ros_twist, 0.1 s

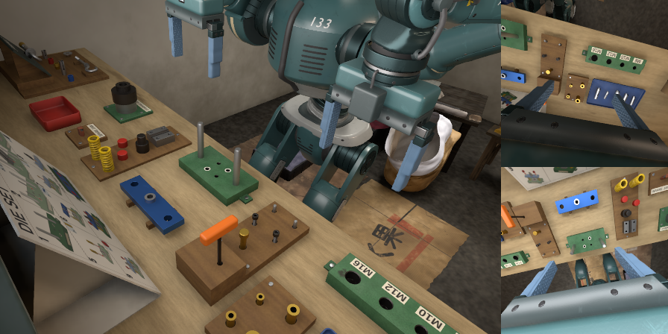R 416 5 314, 0 0 -100, -1 -100 0, 108. L 402 372 295, 0 0 -100, -1 100 0, 108. Base. Camera 796 547 573, -57 -55 -61, -74 67 7

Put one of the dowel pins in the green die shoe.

right_twist: {linear: {x: -0.015, y: -0.142, z: -0.087}, angular: {x: 0.00, y: 0.00, z: -0.79}}
right_gripper: {position: 0.071}
left_twist: {linear: {x: -0.029, y: -0.072, z: -0.138}, angular: {x: 0.00, y: 0.00, z: 0.84}}
left_gripper: {position: 0.071}
cmd_vel: {linear: {x: 0.000, y: 0.000}, angular: {z: 0.00}}
